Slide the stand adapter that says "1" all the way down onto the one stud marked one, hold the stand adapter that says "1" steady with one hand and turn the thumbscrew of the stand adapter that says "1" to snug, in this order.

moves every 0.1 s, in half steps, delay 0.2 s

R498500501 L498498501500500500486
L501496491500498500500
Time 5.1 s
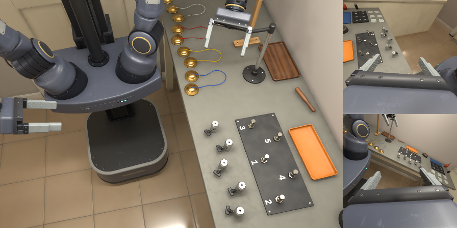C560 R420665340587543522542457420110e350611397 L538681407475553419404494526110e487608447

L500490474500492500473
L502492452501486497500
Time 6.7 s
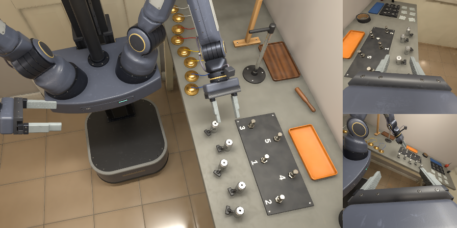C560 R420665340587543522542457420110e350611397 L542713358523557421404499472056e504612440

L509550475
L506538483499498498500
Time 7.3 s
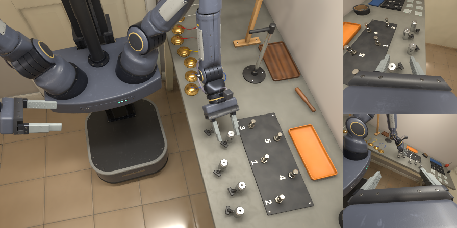C560 R420665340587543522542457420110e350611397 L544727350527557423406500467056e519621424

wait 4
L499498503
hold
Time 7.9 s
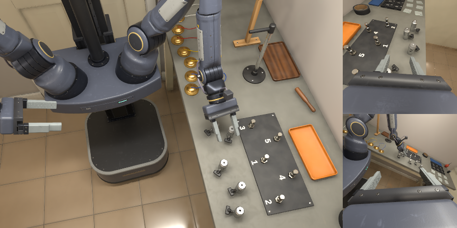C560 R420665340587543522542457420110e350611397 L544727350527557423406500467056e519621423

L499498503
L499498503
hold
L500496504
L503492512500490500500
L504486520500480500500
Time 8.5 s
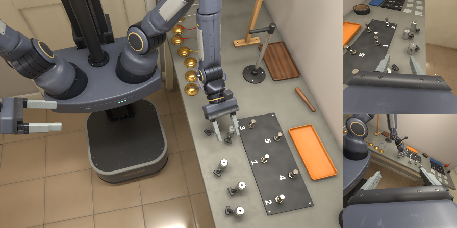C560 R420665340587543522542457420110e350611397 L544727350527557423406500467056e519621424

L504486524500476500500
L505490528500474500500e467484483
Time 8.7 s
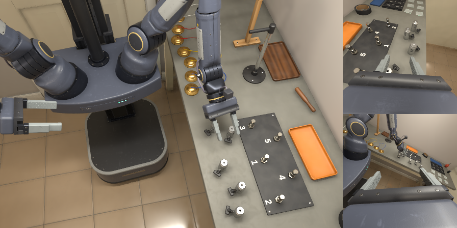C560 R420665340587543522542457420110e350611397 L544727351530557424407500464056e518620424

L505500528501476502500e458484455
L503504523500480500500e450488436
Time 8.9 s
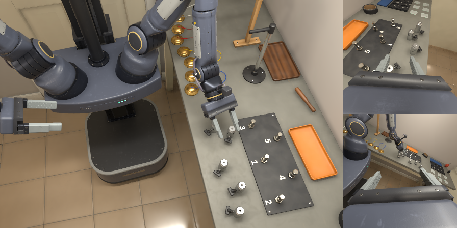C560 R420665340587543522542457420110e350611397 L545725354536557427410500456056e516619425

L504504520500482500500e444492426
L504504520500482500500e437498420
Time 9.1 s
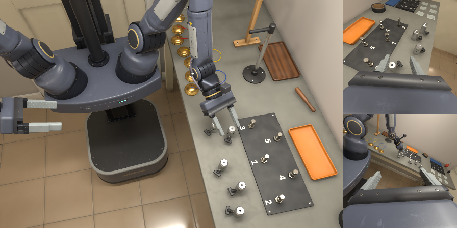C560 R420665340587543522542457420110e350610397 L545725356543558430415500448056e511617420

L504502520499482498500e430506412
L506506521499480498500e417518398
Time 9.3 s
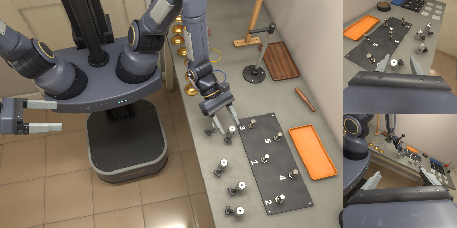C560 R420666340587543522542457420110e350611397 L546726358547558433418499442056e506616413

L505506517499482498500e422526404
L503502512e449522439
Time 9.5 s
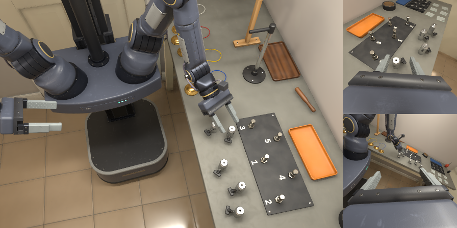C560 R420666340587543522542457420110e350611397 L546726361551558436422499437056e498616404

L502500506
hold
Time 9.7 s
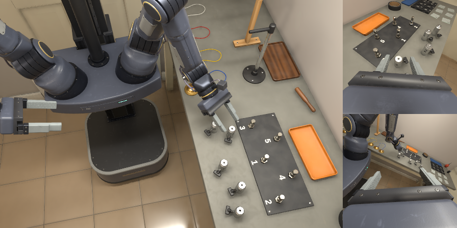C560 R420666340587543522542457420110e350611397 L547727362556557440427500432056e489619393

hold
hold
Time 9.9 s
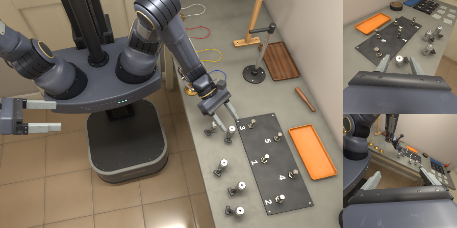C560 R420666340587543522542457420110e350611397 L547727363557557441428500431056e487620391

L509512494
L516526487500498500486e504536451
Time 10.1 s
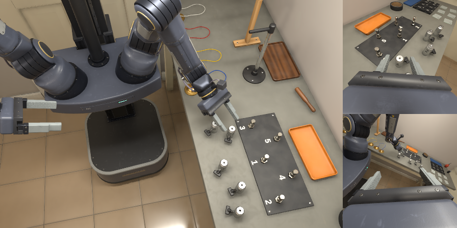C560 R420665340587543522542457420110e350611397 L547727363557557441428500431056e487620391

L515528485e499538449
L509520490500500500500e499528466
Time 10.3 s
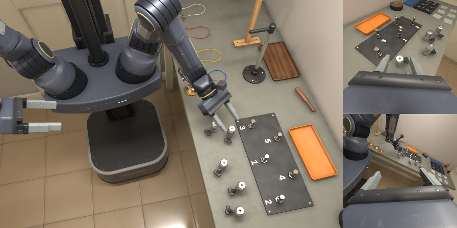C560 R420665340587543522542457420110e350611397 L548728362557557441428500431056e488622389

L504510498e501514482
Le500506494
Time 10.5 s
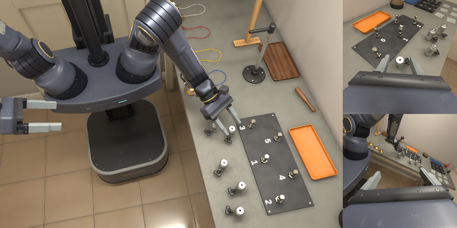C560 R420666340587543522542457420110e350611397 L550732360557557441428500430056e488626383

hold
L501498502500500500460
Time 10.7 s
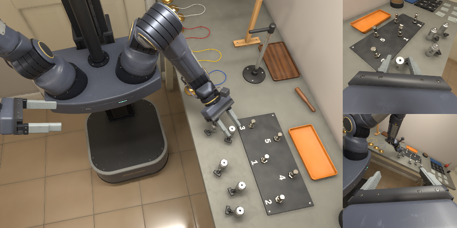C560 R420665340587543522542457420110e350611397 L550733360557557441428500430042e488628381

L501498502500500500460
L499498503500500500472
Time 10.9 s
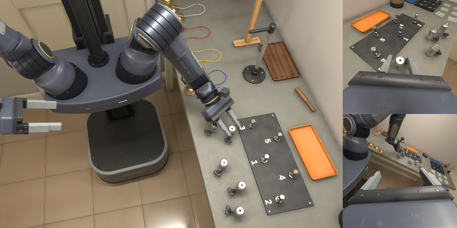C560 R420666340587543522542457420110e350611397 L550733360557557441428500430042e488628381

hold
hold
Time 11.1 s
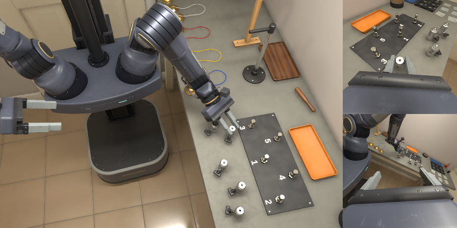C560 R420665340587543522542457420110e350611397 L550733360557557441428500430027e488628381

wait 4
R519506503496500502477 L502480499
R541514505491500504460 L507462495500504500500e486468534
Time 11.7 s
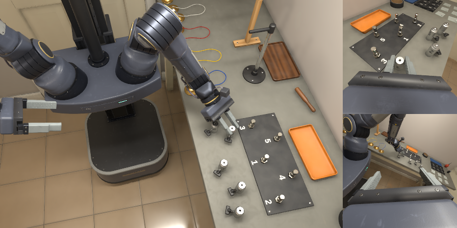C560 R420665340587543522542457420110e350611397 L550733360557557441428500430027e488628381

R561520507485502506460 L508456488500520500500e511462554
R577524508481502506460 L510458481500538500500e547462572
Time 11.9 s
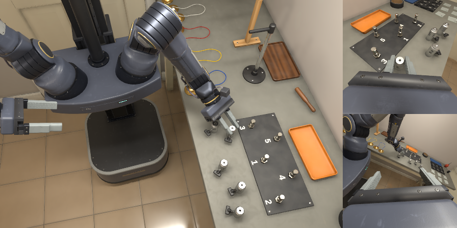C560 R421666340587544522542456421110e350611397 L550731359557557441428500430027e487626383

R588528509479502506500 L515462479500546500500e561472575
R597532510477502507460 L518466475498550501500e558484563
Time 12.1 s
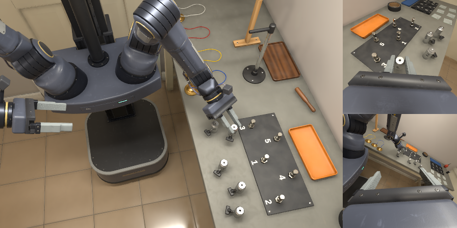C560 R428668340586547519543453423110e351610397 L551727358553557438424500435027e488622388

R597532510476502505460 L520470475498550501500e551500540
R596532508476502505460 L520472475499550498500
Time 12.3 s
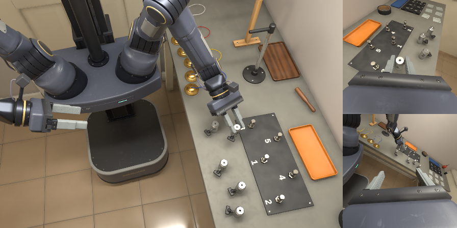C560 R437672341585550515544448427081e352610395 L553723355541557429414500449027e494618396

R596534508476504505467 L520478475499552498500
R599534509476504504500 L522482474500552500500
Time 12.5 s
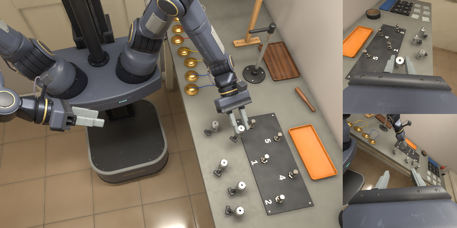C560 R448675342584553511545443431053e356610392 L555720352528557423406500466027e500618401

R596532508476502504500 L522486474500548500500
R595530506475502502500 L520486475500548500500
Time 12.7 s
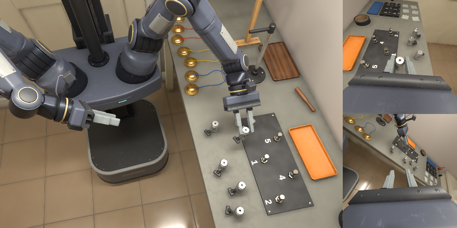C560 R459679343583556505546438436024e360610388 L557717349513557419401500485027e505620401

R595530506475504502500 L521490476500550500500
R595532506477504501500 L522492476500548500500e550560463
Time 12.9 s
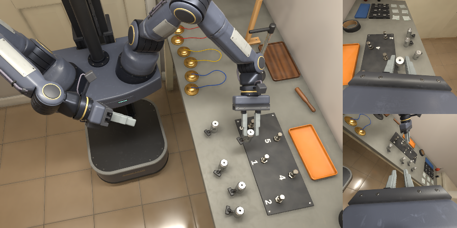C560 R470683343582558500546434441020e367610384 L560716346497557418400500504027e509624398

R595532506476502499500 L524494475500548500500e551568466
R593532505476502499500 L522496476497548499500e554574474
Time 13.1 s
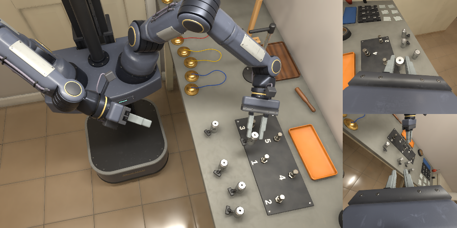C560 R480687344581558493547429447020e374611381 L563715343481557420403500523027e514629395

R594532507476502499500 L523498478497548499500
R594530507475502497500 L524500479497546499500
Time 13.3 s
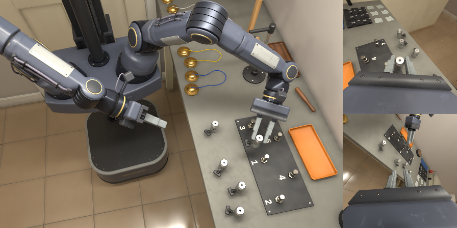C560 R491691344581557488546425454020e383614376 L565715340467558425408499540027e520637391

R595532505474502495500 L526506479500540500500
R594532503474502495500 L522512480500530500500
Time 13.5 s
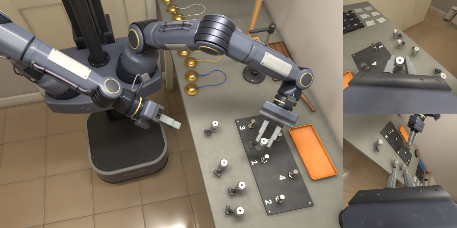C560 R501694345581556482546421460020e391617371 L568715338454557432417500556027e526645389

R595534505476502495500 L512514487497516499500
R595536506476502495500 L506514493
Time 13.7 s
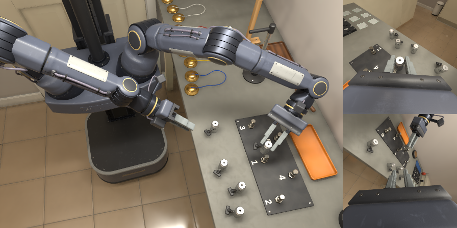C560 R512698345581554477545417468020e399623365 L571716336443558441427499569027e532655388

R592538503483502496500 L501506497
R590542502488502496500 L500500500500500500500
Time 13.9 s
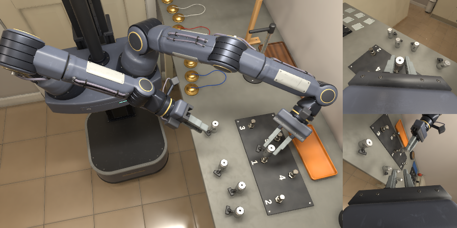C560 R523702345582550471544414475020e409630362 L573718334439557445433499574027e536662388

R581544502
R569542500
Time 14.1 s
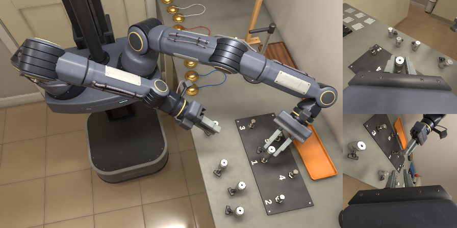C560 R533707346582547468543412480020e419636363 L574719333439557444432500574027e537663388

R550536497
R531528496
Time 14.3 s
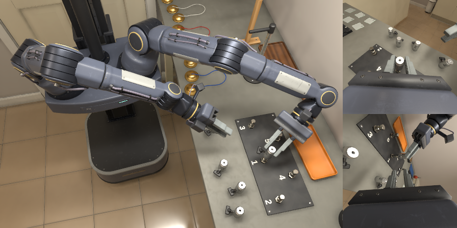C560 R542712346582546466542411483020e427643364 L574719333439557445433500574027e537664388

R514516498
R504504500
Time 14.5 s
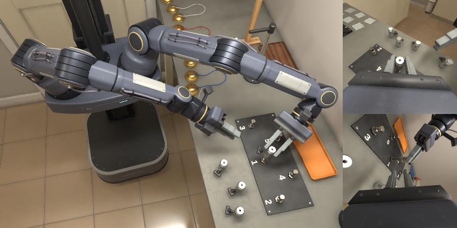C560 R549716346582546466542411483020e433648366 L574719333439557445433500574027e537664388

R498498501
hold
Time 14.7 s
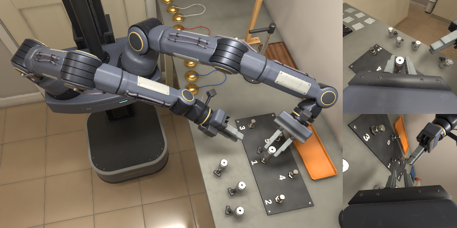C560 R551719345582546466542411483020e435651366 L574719333439557445433500574027e537664388

hold
hold
hold
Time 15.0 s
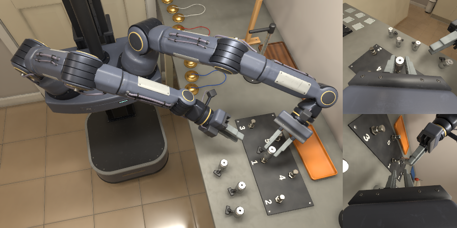C560 R551719345582546466542411483020e435651366 L574719333439557445433500574027e537664388

hold
R494496502 L494496502
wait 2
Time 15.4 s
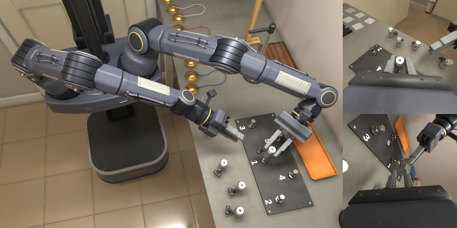C560 R551719345582546466542411483020e435651366 L574719333439557445433500574027e537664388

L496498502
hold
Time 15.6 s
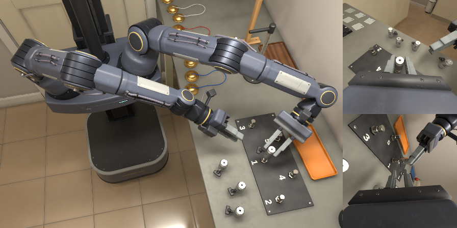C560 R551718345582545466542411483020e435651366 L574719333439557445433500574027e537663388

R498500501
R504512498 L498500501
R513524495 L498504501
R524538490 L498508501
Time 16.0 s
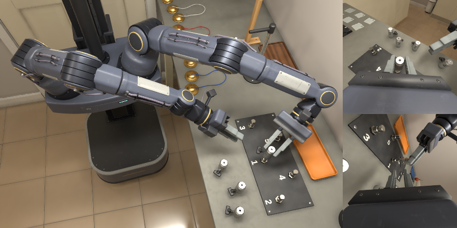C560 R551719345582545466542411483020e435651366 L573719333439557445433500574027e537663388

R530544488 L498508501
R530540490 L498510501
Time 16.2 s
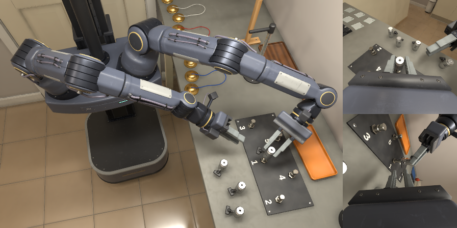C560 R553722344582546466542411483020e436654366 L574720333439557445433500574027e537664388

R528530489 L496514502
R522522491 L496522502
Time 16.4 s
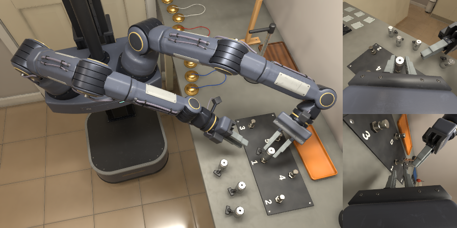C560 R557728343582546466542411482020e440659367 L574721333439557445433500574027e537664388

R515512494 L496522502
R507504497 L496522502
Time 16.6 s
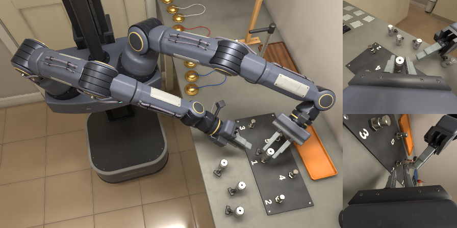C560 R560731341582546466542411483020e443664368 L574723333439557445433500574027e537665388

L496520502
L496514502
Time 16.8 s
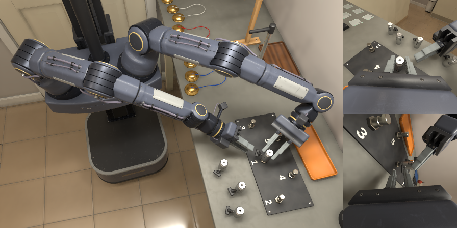C560 R562732341582546466542411483020e445667370 L574726333439557445433500574027e538667388

R497500503 L496510502
L496506502
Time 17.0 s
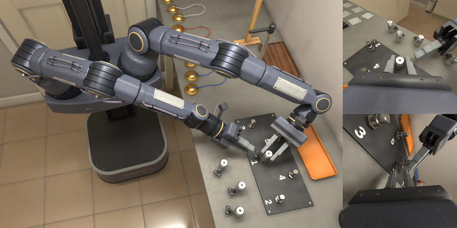C560 R562732340582546466542411483020e445667371 L574728333439557444433500574027e538668388

hold
hold
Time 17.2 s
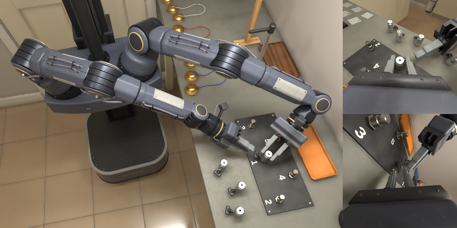C560 R562732341582545466542411483020e445667371 L574728333439557444433500574027e538668388

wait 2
R507506495
R516512491e518528518
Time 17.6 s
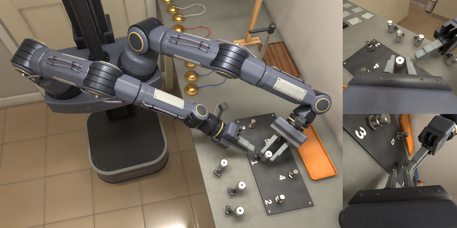C560 R562732341582545466542411483020e445667371 L574728333439556444433500574027e538669388

R520514492e521534524
R520510490500500500496e522538521
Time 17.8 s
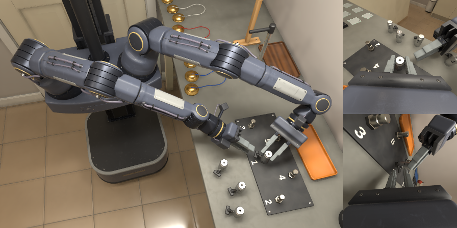C560 R563733340582546466542411483020e446668371 L574728333439556444433500574027e538669388

R516506496
R507502497502502499500
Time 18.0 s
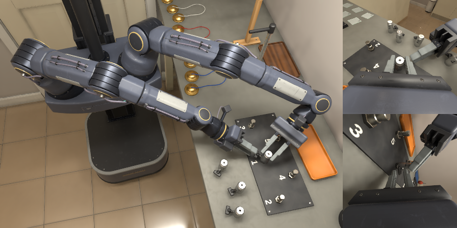C560 R565735339582546466542411483020e449672374 L574728333439556444433500574027e538669388

R501500497511508495500
R498500501523514488500
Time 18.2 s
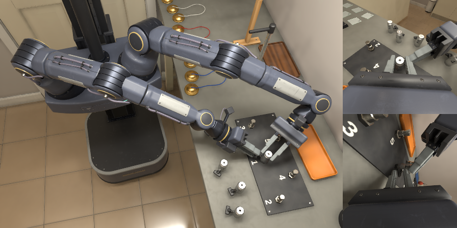C560 R568736338582546466542411483016e450676375 L574728333439556444433500574027e538669388

R497500503547526479500
R497498503570538471500
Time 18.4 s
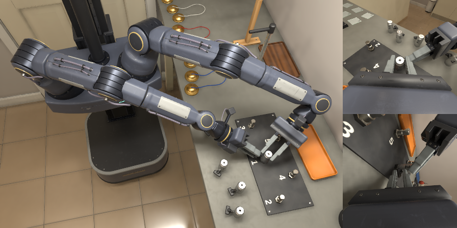C560 R568736338582546466541411478016e450677374 L574728333439556444433500574027e538669388

R496496502581544467500
R496496502581544467500e506498509
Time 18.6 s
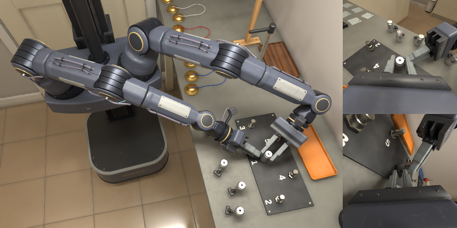C560 R568736338582545466531413461016e450677375 L574728333439556444433500574027e538669388

R498496501581544467500
R496498502581546467500
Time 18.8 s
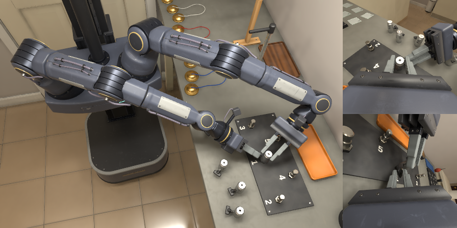C560 R568736338582546466513427433016e450677375 L574728333439557444433500574027e538669388

R496500500581546467500
R496498502579546466500
